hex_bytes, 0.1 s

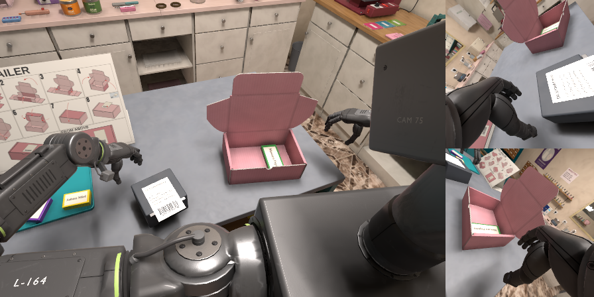R 377 531 544, -14 98 11, -76 -18 63, 58, tips 13 4 105, 17 74 105, 4 74 105, -11 75 103, -23 76 92. L -226 577 419, 0 100 0, -49 0 -87, 63, tips 13 -1 104, 18 -77 105, 3 -77 105, -10 -77 103, -23 -78 91. Base. Camera 685, 4 75 66, 100 -5 0

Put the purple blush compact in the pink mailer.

80080080080080080049A8008008008008008008008008008008008008008008006F88DB8047FC802752377800800800800800800800800800800800800800800800800800800
